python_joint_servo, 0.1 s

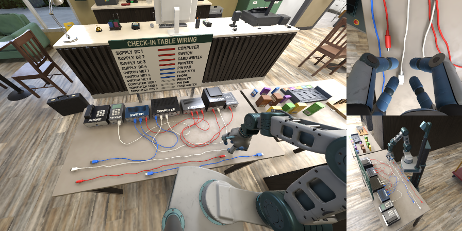R joints 84 -102 9 131 0 40 36, 353 -75 63, 0 0 -100, 95 -31 0, 37, tips 0 -28 157, 28 0 157, 0 28 158, -28 0 157. Torso joints 577. Base. Head 16 54. Camera 9 183 720, 57 16 -81, 28 -96 0
arm.servo_j([1.464, -1.780, 0.165, 2.282, 0.002, 0.691, 0.627])
arm.gripper.move(0.037)
arm.move_thumb(0.000, -0.028, 0.157)
arm.move_index(0.028, 0.000, 0.157)
arm.move_middle(0.000, 0.028, 0.158)
arm.move_ring(-0.028, 0.000, 0.157)
torso.move(0.577)
base.move(0.000, 0.000, 0.000)
head.move(0.279, 0.941)

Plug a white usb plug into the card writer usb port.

arm.servo_j([1.485, -1.740, 0.165, 2.281, 0.001, 0.695, 0.611])
arm.gripper.move(0.038)
arm.move_index(0.028, 0.000, 0.158)
arm.move_middle(0.000, 0.029, 0.158)
arm.move_ring(-0.029, 0.000, 0.157)
